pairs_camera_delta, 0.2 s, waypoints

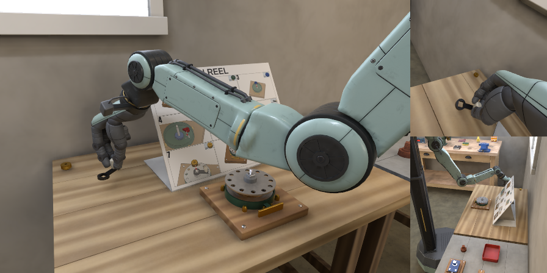R -220 58 659, -4 92 39, -80 -26 54, 6, tips 20 43 149, 31 68 150, 8 69 150, -13 51 68. Base. Camera 365, 1 -93 -37

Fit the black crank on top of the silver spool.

position x=+13 y=-18 z=-25 rotation rx=+0.0 ry=+1.6 rz=+0.7 grip=-6 thumb thumb_x=+0 thumb_y=+10 thumb_z=-2 index index_x=-1 index_y=-4 index_z=-1 middle middle_x=+0 middle_y=-6 middle_z=-2 ring ring_x=+0 ring_y=+0 ring_z=+0 | base forward=+0 left=+0 turn_left=+0.0
